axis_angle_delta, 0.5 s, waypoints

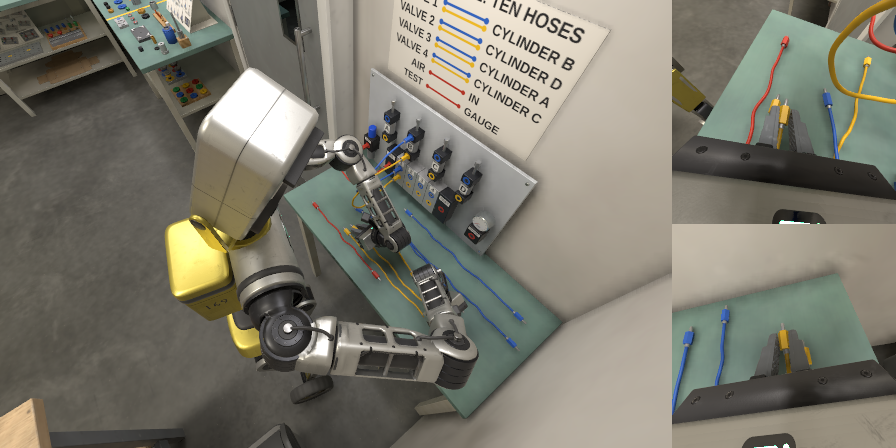R 466 -301 49, 22 -75 -62, -96 -27 -1, 15. L 342 139 50, -29 73 -62, 93 36 -2, 14. Base. Camera 110 -379 986, 16 51 -84, 93 -37 -5

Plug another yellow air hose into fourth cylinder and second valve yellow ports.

right position: -2.1 1.2 6.6; rotation: 0.09 -0.18 0.98 16.1; gripper: 0.0
left position: -5.6 -1.3 4.8; rotation: -0.07 0.41 -0.91 22.4; gripper: 0.0
base: 0.0 0.0 0.0
